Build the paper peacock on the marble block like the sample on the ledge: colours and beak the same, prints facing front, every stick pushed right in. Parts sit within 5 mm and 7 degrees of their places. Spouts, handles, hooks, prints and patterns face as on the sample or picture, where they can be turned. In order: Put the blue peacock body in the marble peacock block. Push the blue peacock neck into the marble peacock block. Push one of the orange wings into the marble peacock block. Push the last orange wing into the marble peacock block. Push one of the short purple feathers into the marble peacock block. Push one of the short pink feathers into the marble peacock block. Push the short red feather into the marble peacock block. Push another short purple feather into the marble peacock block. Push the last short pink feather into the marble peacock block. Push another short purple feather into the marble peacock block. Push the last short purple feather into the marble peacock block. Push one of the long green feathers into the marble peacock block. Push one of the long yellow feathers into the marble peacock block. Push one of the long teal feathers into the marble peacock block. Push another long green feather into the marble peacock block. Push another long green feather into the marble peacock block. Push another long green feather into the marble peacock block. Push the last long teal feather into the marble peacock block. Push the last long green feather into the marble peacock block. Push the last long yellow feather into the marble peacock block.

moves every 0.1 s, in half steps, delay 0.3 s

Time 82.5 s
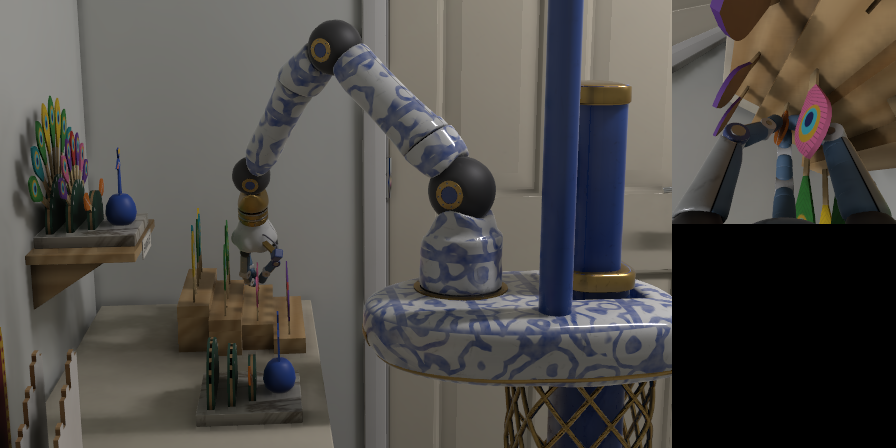C512 R456630746497591541400500492005t500490648i509506647m492506648e499511687

R503440495497500500500t500532478i468481467m535479467
R512428484491500499500t500533475i465479461m536478462
R522422469484500498500t500532476
R531432449477500498500t500531477i466479462
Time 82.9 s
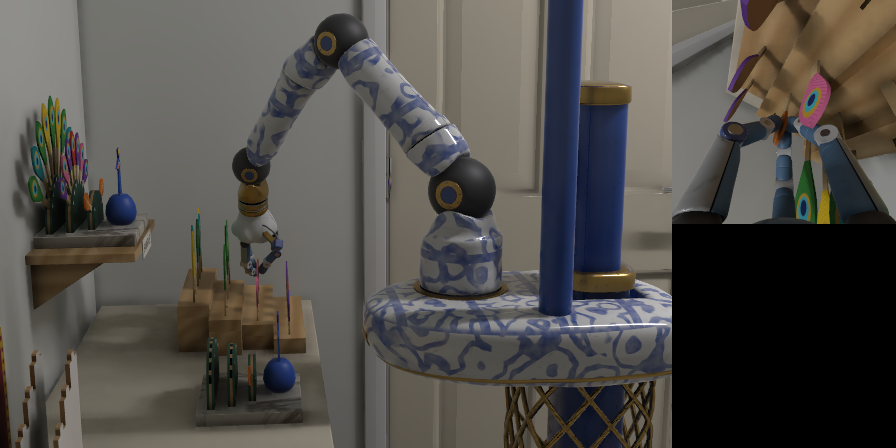C512 R456623746497591541400500492000t500490646i505504646m494504646e503507686

R537448433470500498500m535478463
R538470422465500497500
R537490413461500497500
R529506408461500497500
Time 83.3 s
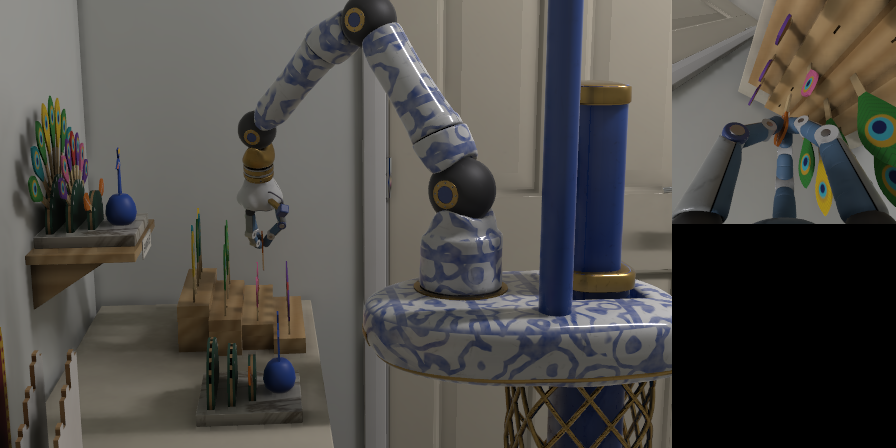C512 R460608739497595531400500492000t500492646i505504646m495504645e516498684

R517518404461500497500
R506528401461500497500
R498534403461500497500
R487538405461500497500
